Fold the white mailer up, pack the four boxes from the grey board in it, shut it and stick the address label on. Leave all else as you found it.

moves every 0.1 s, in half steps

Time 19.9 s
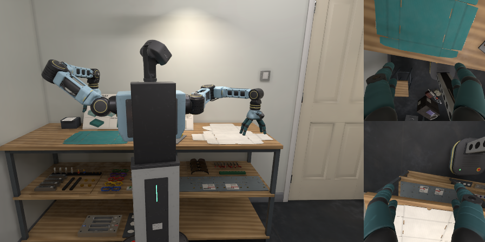C514 R607589570500600500402500479112t519434631i519566631m481566631r481434631e545537613 L366564604500600500598500521112t519566631i519434631m481434631r481566631e351504529

R499500498 L500500497
R499494498 L500494497
R500478497e500482500 L499480498e501482502
R500460497e500464500 L499460498e501464502
R500448497e500450500 L499448498e500450500
R499446498e498448501 L499446496e500448500
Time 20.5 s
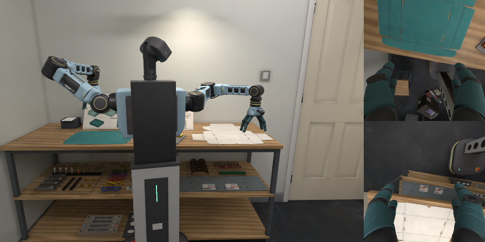C514 R607583570500600500402500479112t519434631i519566631m481566631r481434631e545531613 L366558604500600500598500521112t519566631i519434631m481434631r481566631e351498529

R499454498e498450501 L500452497e498450501
R499470498e498464501 L500470497e500462503
hold
hold
L499498498
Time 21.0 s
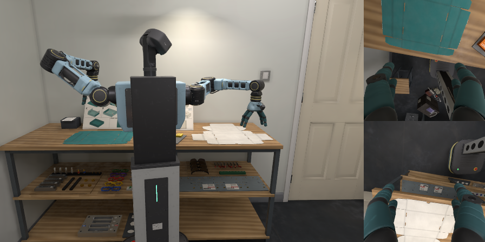C514 R607577570500600500402500479112t519434631i519566631m481566631r481434631e545524613 L366552604500600500598500521112t519566631i519434631m481434631r481566631e351491529

hold
hold
R500498497
B499498500
B498493499
B496486497
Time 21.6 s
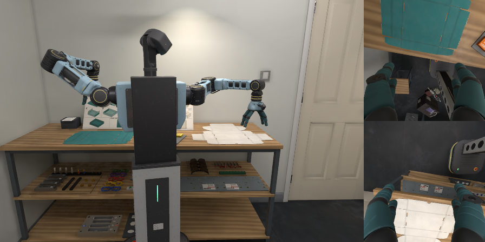C514 R608576569500600500402500479112t519434631i519566631m481566631r481434631e546524613 L367552604500600500598500521112t519566631i519434631m481434631r481566631e352491529

B493478496
B490471495
B489464493
B487458492
B485453491
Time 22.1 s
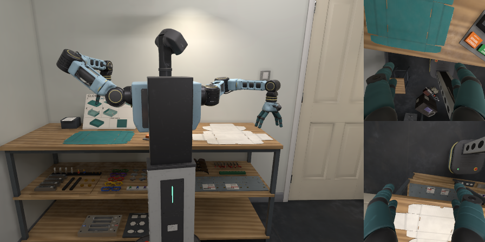C514 R627577564500600500402500481112t519434631i519566631m481566631r481434631e566524609 L386552604500600500598500519112t519566631i519434631m481434631r481566631e370491530

B483449490
B482444490
B481440489
B480438488
B479436488
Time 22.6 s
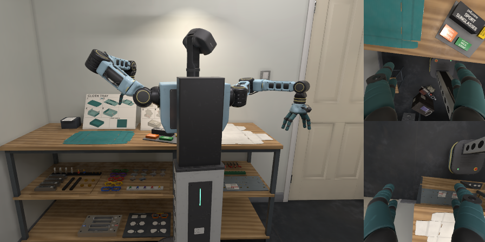C514 R661577554500600500401500485112t519434631i519566631m481566631r481434631e602524601 L423552604500600500599500515112t519566631i519434631m481434631r481566631e403491530

B479434488
B479434488
B479434487
B479435487
B479438488
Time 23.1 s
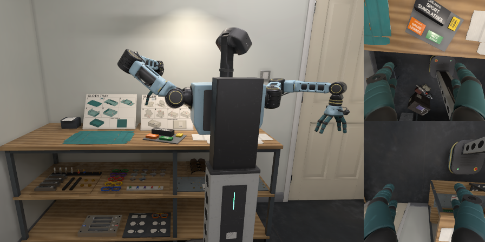C514 R704577540500600500400500491112t519434631i519566631m481566631r481434631e643524591 L469552602500600500600500509112t519566631i519434631m481434631r481566631e441491529

B480441489
B482444490
B484448491
B485453491
B487459492
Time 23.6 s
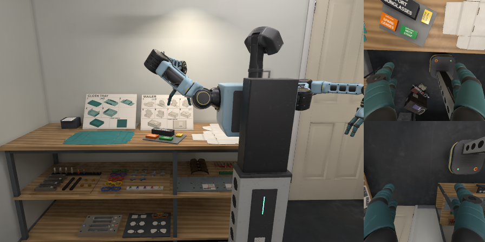C514 R735577527500600500400500494112t519434631i519566631m481566631r481434631e676524581 L502552598500600500600500506112t519566631i519434631m481434631r481566631e472491527

B489465493
B491471495
B493478496
B495485497
B498493499
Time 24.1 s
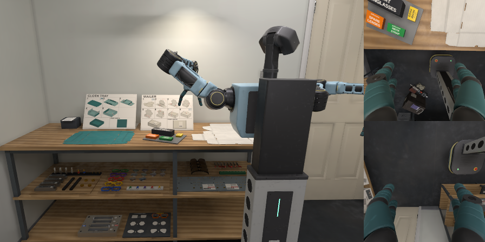C514 R748577522500600500400500496112t519434631i519566631m481566631r481434631e693524575 L516552596500600500600500504112t519566631i519434631m481434631r481566631e487491525

hold
hold
hold
hold
hold
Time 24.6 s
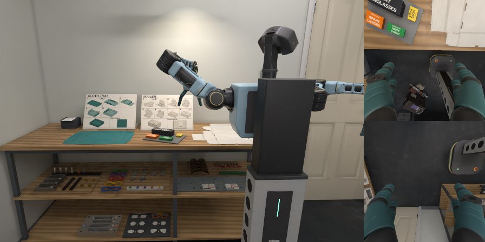C514 R747577522500600500400500496112t519434631i519566631m481566631r481434631e693524575 L515552596500600500600500504112t519566631i519434631m481434631r481566631e488491525

hold
hold
hold
hold
R493502498500502503500
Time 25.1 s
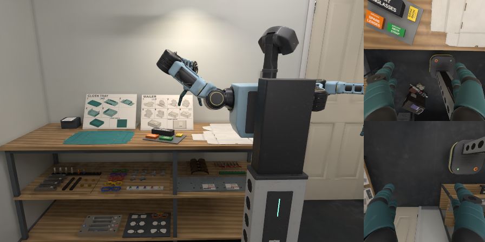C514 R747577522500600500400500496112t519434631i519566631m481566631r481434631e693524575 L515552596500600500600500504112t519566631i519434631m481434631r481566631e488491525

R483504500497504510500e494492502
R464508502494508519500e488484504
R445510504489510528500e480476507
R426508505482512539500e474472509
R412500503473512548500e469462508
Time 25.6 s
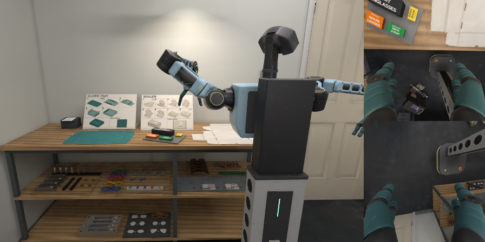C514 R736579523480598492402481504112t519434631i519566631m481566631r481434631e690521576 L515552596500600500600500504112t519566631i519434631m481434631r481566631e488491525

R404488499464512552500e463452508
R402470493452508553500e456444505
R409450485440500550500e451438502
R425430476431490544500e445432496
R449408468422478533500e443430490
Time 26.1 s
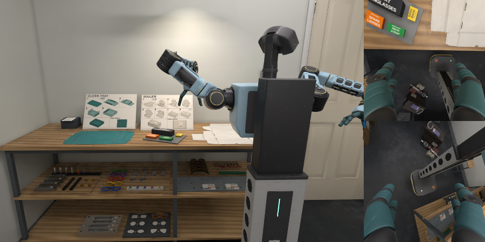C514 R715569519449573455414453521112t519434631i519566631m481566631r481434631e680508577 L515552596500600500600500504112t519566631i519434631m481434631r481566631e488491525

R479390466416466518500e438430484
R513376470414454502500e436428478
R544364482414444485500e436430471
R570354497419436468500e434432465
R588350517426428455500e434438459
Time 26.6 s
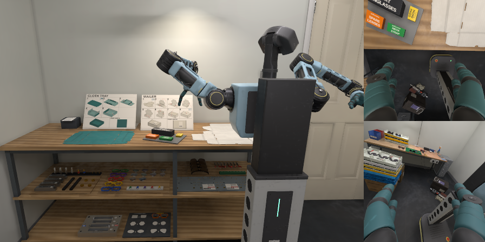C514 R723539514480530407404474512112t519434631i519566631m481566631r481434631e666492571 L515552596500600500600500504112t519566631i519434631m481434631r481566631e488491525

R594346539436424445500e436444455
R593346561447420440500e438450454
R583348578458422437500e441456454
R566354585468424437500e446464455
R549364588473430440500e452470459
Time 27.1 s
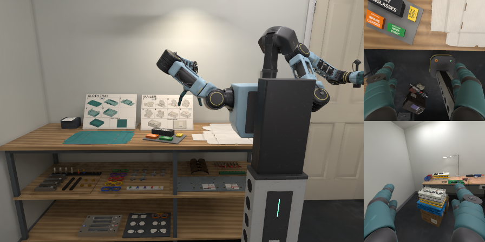C514 R742504529541492409411516458112t519434631i519566631m481566631r481434631e653480560 L515552596500600500600500504112t519566631i519434631m481434631r481566631e488491525

R532380583480438447500e458476464
R520400573485448456500e467484470
R510422557489460466500e474488475
R504446539492472476500e482494483
R501470522495484486500
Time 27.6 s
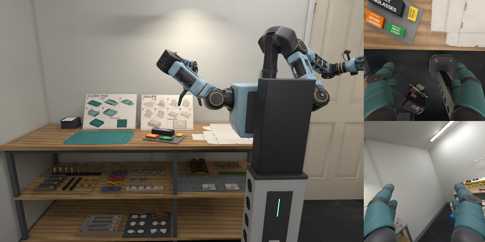C514 R745485544563469428436533430112t519434631i519566631m481566631r481434631e646476553 L515552596500600500600500504112t519566631i519434631m481434631r481566631e488491525

hold
hold
hold
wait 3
R502500493
hold
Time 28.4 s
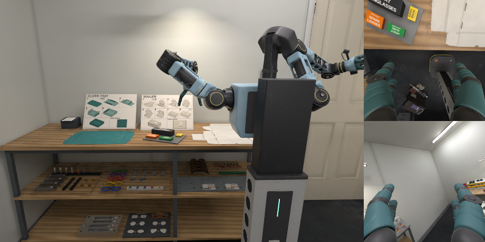C514 R745484544563468430438533429112t519434631i519566631m481566631r481434631e645476553 L515552596500600500600500504112t519566631i519434631m481434631r481566631e488491525

hold
hold
hold
R513546500486498498500t500512500i500488500m500488500r500512500
R526592501472498496500e541540564
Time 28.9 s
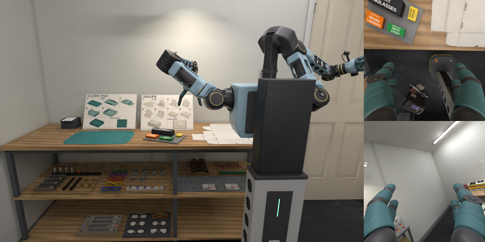C514 R746488544564464432439530427105t519440632i519561632m481561632r481439632e646477554 L515552596500600500600500504112t519566631i519434631m481434631r481566631e488491525

R534616495461498492500t500511500i500489500m500489500r500511500e561560584
R534612485459498488500t500510499i500490499m500490499r500510499e569574586
R529588476458496487500t500511500i500489500m500489500r500511500e562580576
R521562472458494487500t500511500i500489500m500489500r500511500e558582564
R516534475459492486500t500510500i500489500m500488500r500512500e547576550
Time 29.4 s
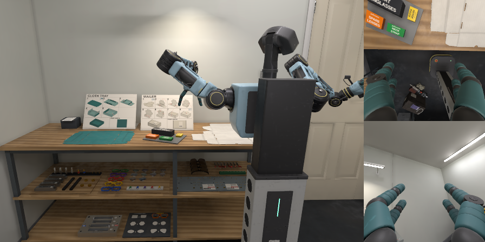C514 R753508542560438450443511418072t519457631i519545631m481545631r481455631e659493572 L515552596500600500600500504112t519566631i519434631m481434631r481566631e488491525

R511516482459492486500t500505500i500496500m500496500r500504500e542572539
R509502496458492487500t500504500i500496500m500496500r500504500e533564530
R509492508456490488500t500503500i500496500m500496500r500504500e525562526
R507484520456490488500t500512499i500482498m500482498r500518498e523558520
R506482528456490488500t500504500i500495500m500495500r500505500e516554518
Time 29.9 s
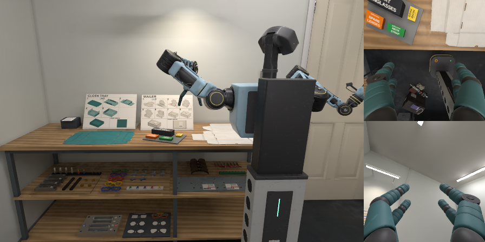C514 R755507543554419478449489415050t519467631i519533631m481533631r481467631e667508580 L515552596500600500600500504112t519566631i519434631m481434631r481566631e488491525

R503480540456490488500t500498500i500501500m500501500r500499500e509550516
R500480550456490491500e502548513
R498482561456490491500e497544512
R496482568456490491500e491544512
R492488576454490489500e488542511
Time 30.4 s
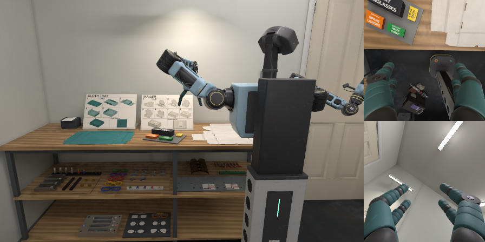C514 R755503557548413511454464419059t519462631i519538631m481537631r481463631e667518583 L515552596500600500600500504112t519566631i519434631m481434631r481566631e488491525

R488492581454492489500e484542509
R485498586454492489500e477542510
R482502593454492489500e478542507
R476508598456492488500e472540506
R471514602455492486500e471538504
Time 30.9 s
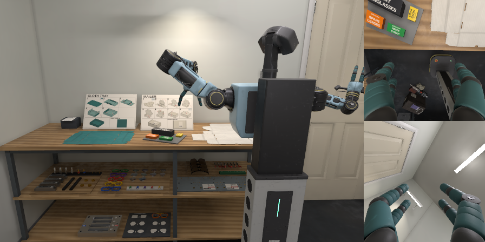C514 R750503579538418544454442433059t519462631i519538631m481537631r481463631e663527584 L515552596500600500600500504112t519566631i519434631m481434631r481566631e488491525

R468520604455492486500
R465524606456492485500
R459530608458492484500e460538500
R451536609457492482500e456536498
R445540606458492481500e456534495
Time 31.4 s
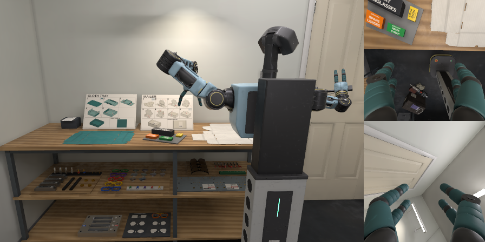C514 R740510605525434571448429452059t519462631i519538631m481537631r481463631e654536585 L515552596500600500600500504112t519566631i519434631m481434631r481566631e488491525

R441544604458492481500
R437546602460490480500
R433550600459490478500
R427552597460490477500e455532486
R424552592462490476500
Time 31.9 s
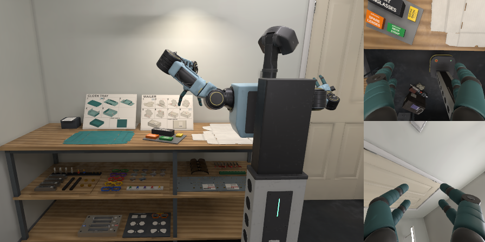C514 R725522628510456589439427471059t519462631i519538631m481537631r481463631e644544582 L515552596500600500600500504112t519566631i519434631m481434631r481566631e488491525

R420552587462488476500e456548478
R423550578463488478500e464566472
R446536551475490486500e478556477
R472518523
R492504503498498497500
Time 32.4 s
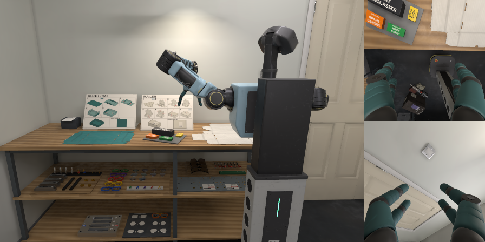C514 R712531641500474596432430481059t519462631i519538631m481537631r481463631e637555577 L515552596500600500600500504112t519566631i519434631m481434631r481566631e488491525

hold
hold
hold
R503498498e509544486
Re522584469
Re537612452
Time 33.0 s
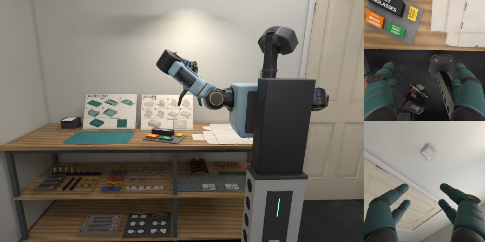C514 R712530641500474597431430481059t519462631i519538631m481537631r481463631e639561575 L515552596500600500600500504112t519566631i519434631m481434631r481566631e488491525

R500500497501500502500e548614441
R500500497e560612430
Re574602422
Re588592414
Re599578409
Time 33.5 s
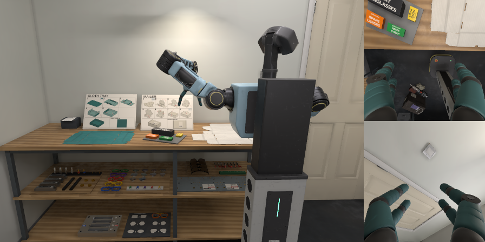C514 R712530641500474597431430482059t519462631i519538631m481537631r481463631e653585560 L515552596500600500600500504112t519566631i519434631m481434631r481566631e488491525

Re608562404
Re616544401
Re622526399
Re626506401
Re625486404
